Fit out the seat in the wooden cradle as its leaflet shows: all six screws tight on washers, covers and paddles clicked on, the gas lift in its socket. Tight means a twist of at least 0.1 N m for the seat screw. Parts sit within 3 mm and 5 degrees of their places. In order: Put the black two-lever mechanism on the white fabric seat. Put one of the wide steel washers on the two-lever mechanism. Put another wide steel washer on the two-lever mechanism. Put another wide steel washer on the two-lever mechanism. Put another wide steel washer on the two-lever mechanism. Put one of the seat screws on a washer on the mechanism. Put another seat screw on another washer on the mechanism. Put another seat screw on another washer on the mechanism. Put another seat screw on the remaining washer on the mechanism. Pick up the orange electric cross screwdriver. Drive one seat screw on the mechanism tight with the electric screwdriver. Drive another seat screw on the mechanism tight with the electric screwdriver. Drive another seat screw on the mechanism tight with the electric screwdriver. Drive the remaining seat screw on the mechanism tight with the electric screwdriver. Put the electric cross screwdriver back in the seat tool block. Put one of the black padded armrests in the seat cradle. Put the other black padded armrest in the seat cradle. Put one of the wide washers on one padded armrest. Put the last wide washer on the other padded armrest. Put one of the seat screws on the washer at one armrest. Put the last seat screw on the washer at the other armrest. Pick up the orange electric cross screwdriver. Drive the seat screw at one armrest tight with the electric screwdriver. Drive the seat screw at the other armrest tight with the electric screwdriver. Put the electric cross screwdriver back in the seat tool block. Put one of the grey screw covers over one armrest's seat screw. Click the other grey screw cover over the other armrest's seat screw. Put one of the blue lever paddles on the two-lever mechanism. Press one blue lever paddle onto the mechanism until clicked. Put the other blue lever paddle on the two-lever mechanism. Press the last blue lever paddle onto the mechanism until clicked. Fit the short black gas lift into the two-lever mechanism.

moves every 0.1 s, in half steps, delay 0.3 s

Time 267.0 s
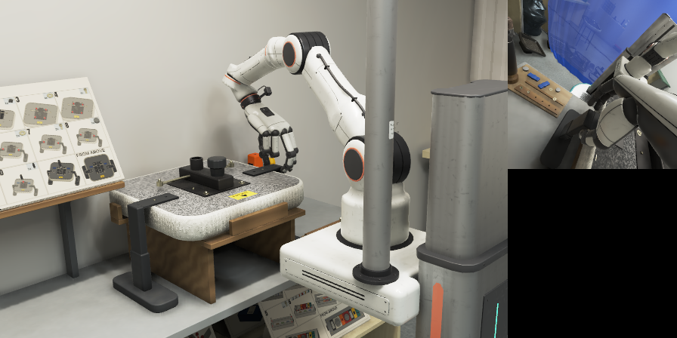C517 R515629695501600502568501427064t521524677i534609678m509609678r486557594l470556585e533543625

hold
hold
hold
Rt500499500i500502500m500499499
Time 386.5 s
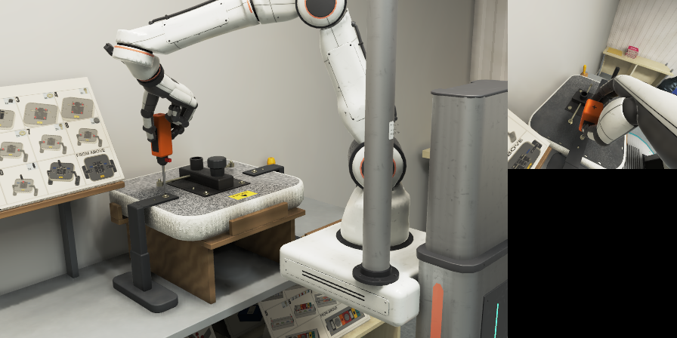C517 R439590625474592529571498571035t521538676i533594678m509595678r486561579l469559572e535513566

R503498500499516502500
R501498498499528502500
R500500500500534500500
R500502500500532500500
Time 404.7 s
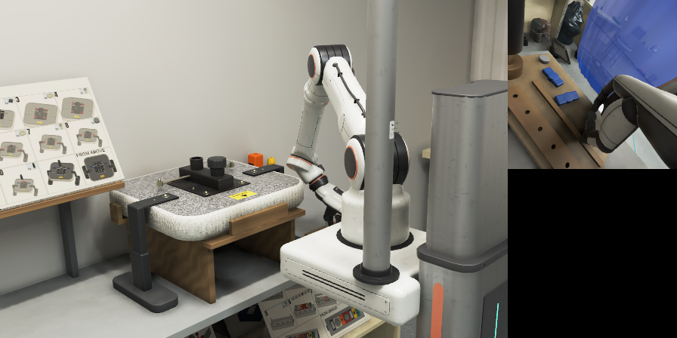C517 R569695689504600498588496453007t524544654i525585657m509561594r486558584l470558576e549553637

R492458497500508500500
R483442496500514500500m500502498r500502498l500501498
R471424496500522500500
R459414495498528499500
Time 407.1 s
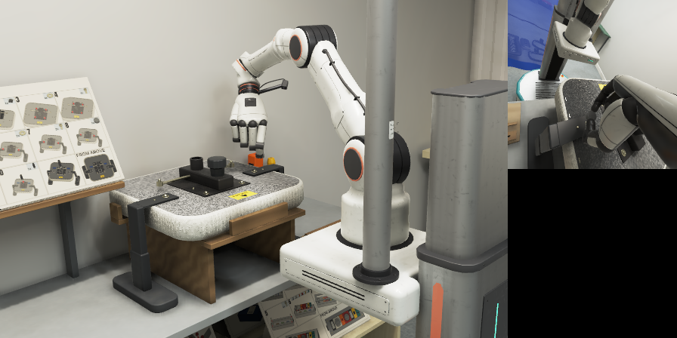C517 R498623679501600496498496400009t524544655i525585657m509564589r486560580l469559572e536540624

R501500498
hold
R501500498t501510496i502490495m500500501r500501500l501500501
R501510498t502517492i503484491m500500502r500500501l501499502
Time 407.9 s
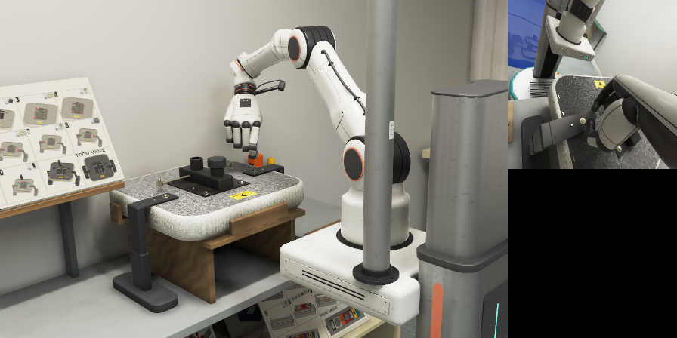C517 R496625679500600496495496400008t524545654i525584656m509564591r486560581l469559573e536540624

R502524497m500500499
R501516498
R501514498
R501516498
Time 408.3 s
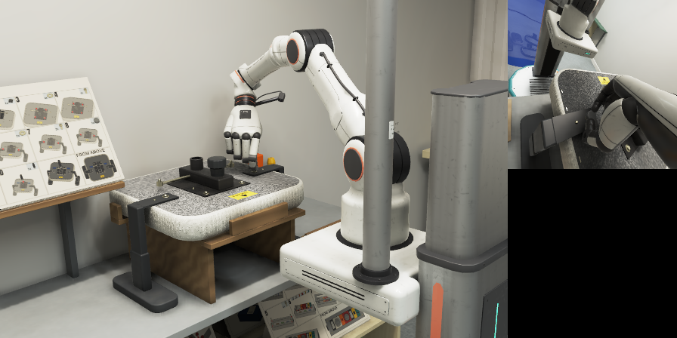C517 R496633679499600496495496400008t525545655i525584656m509564590r486561580l469560572e535542625

R501520498
R501522496
R501526496
hold
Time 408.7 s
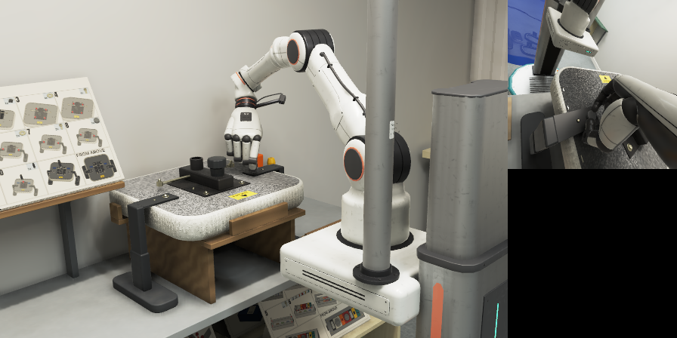C517 R496634679499600496495496400008t525545654i525585656m509564589r486561580l469560572e535542626

hold
R502512497
R502500497
R502498497
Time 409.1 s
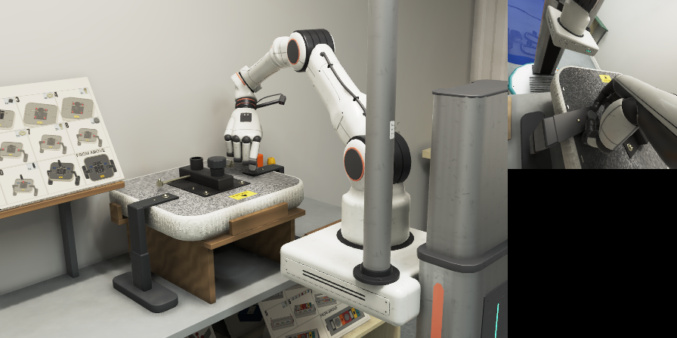C517 R496635679498600497495497400008t524544653i525584655m509564589r486561580l469560572e535542625

hold
hold
Rt501513495i502488495
Rt500500499i500499500
Rt500499500i500501500
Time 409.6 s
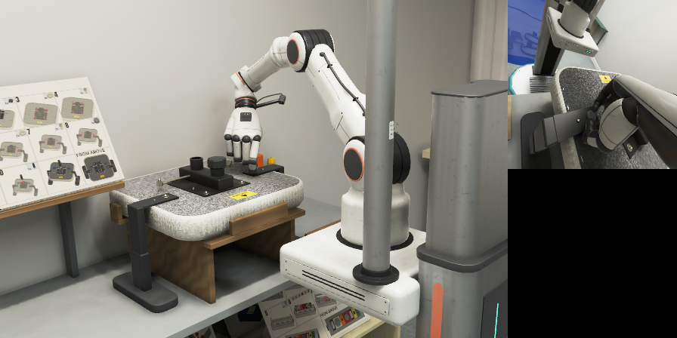C517 R496634679499600496495496400008t524544654i525584656m509564589r486561580l469560572e535542625

Rt500498500i500502500
Rt500498500i500502499
Rt500497500i500503500
Rt500494501i499508500m500499506r500497504l501497503
Rm500499508r500498504l500498504
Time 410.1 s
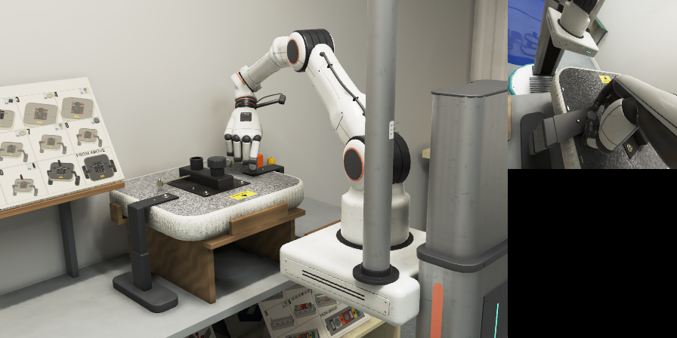C517 R496634679499600496495496400011t524543654i525586656m509564589r486561580l469560572e535542625

Rt500499500m500500508r500497509l501497508
Rt500502500i500501501m499500508r500500506l500499505
Rm499499507r500499504
Rm500499506r500500503l501500502
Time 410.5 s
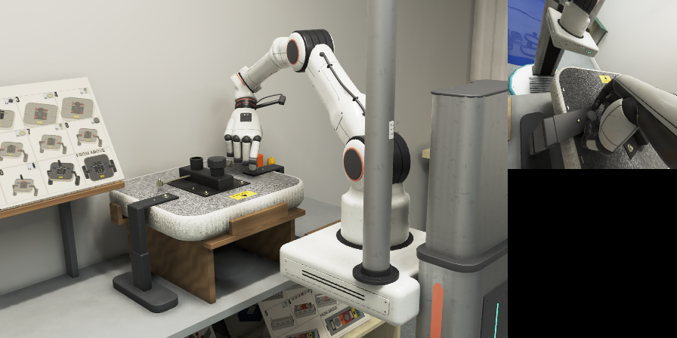C517 R496634679499600496495496400019t524537655i525593656m509563594r486559583l469557575e535542625

Rl501500502
Rm500500502r500500503l501500502
R501492498r500500503l500500503
R501480498r500499502
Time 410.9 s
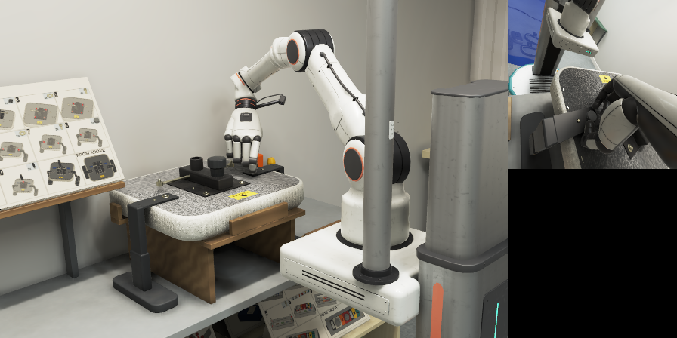C517 R496634679499600496495496400017t524539655i525594657m509562604r486558590l469556581e535542625

R504470498500498500500
R508468499501494498500l501499501
R523470499501486498500
R541474497500476500500
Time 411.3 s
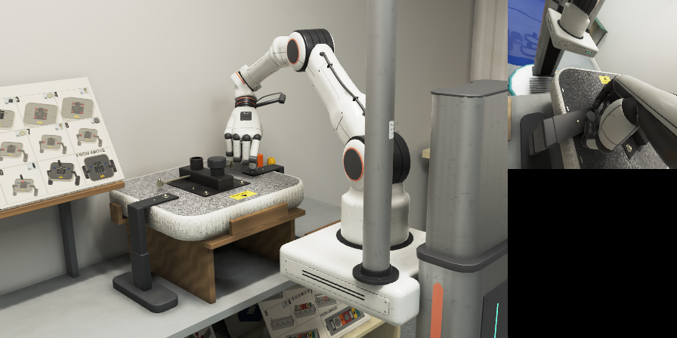C517 R496632679499600496495496400017t524539655i525594657m509562605r486557593l469556584e536541625

R560480499498468499500
R569482500498464499500
R570488501500462497500
R572490502500462497500
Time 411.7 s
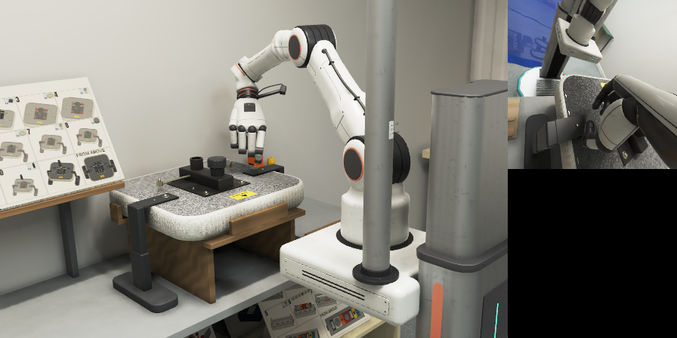C517 R501626679499600497506497400017t524539655i525594657m509562605r486557593l470555585e537539623

R572494502498462496500
R574498503498462496500
R574504506501462496500
R573506508501462496500
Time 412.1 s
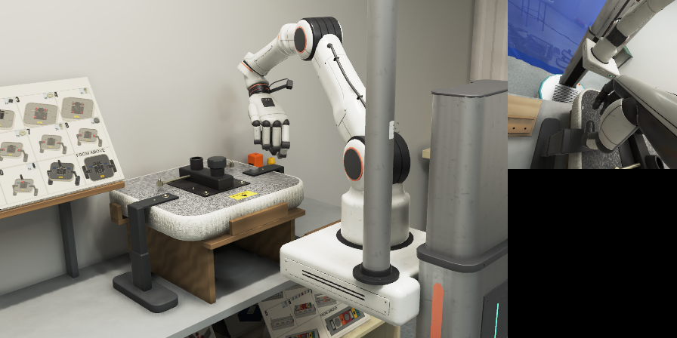C517 R516624680499600497533497406017t524539655i525594657m509562605r486557593l470555585e540534620

R570510508500462497500
R568514512500462497500
R570518513500462497500
R568522514501462496500
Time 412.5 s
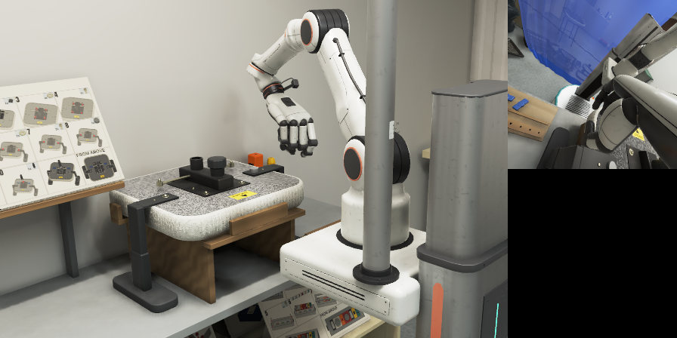C517 R532624682501600497559497419017t524539655i525594657m509562605r486557593l470555585e543530616

R566526518502462497500
R563530518501462498500
R559532520501462498500
R557538521501462498500
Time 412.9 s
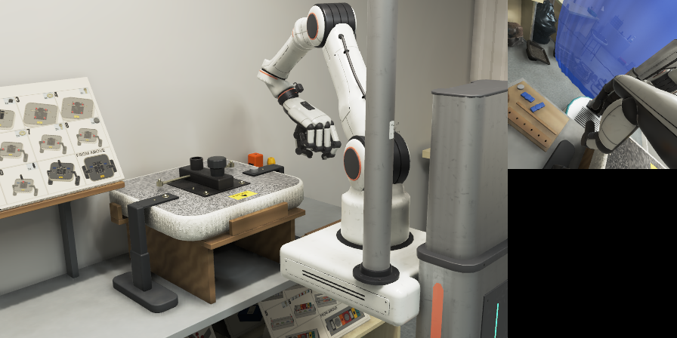C517 R548629685503600497581496442017t524539655i525594657m509562605r486557593l470555585e548526612

R554540521501462498500
R553544523503462500500
R549544525503462500500
R546546525503462500500
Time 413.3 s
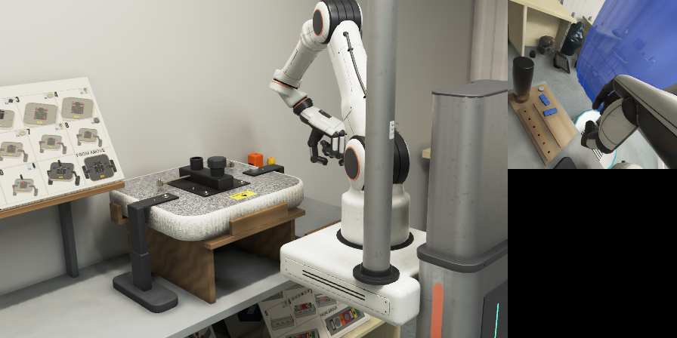C517 R559636690503600498593496464017t524539655i525594657m509562605r486557593l470555585e550525611

R545546527504462498500
R545548527504462498500
R545546527503462500500
R545548530503462500500
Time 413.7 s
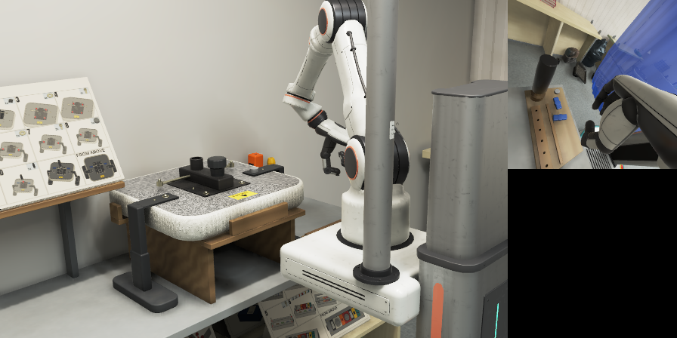C517 R570646696504600499600496492017t524539655i525594657m509562605r486557593l470555585e553524612

R545548530503462500500
R544548529503462500500
R544546529504462501500
R544546529504462501500
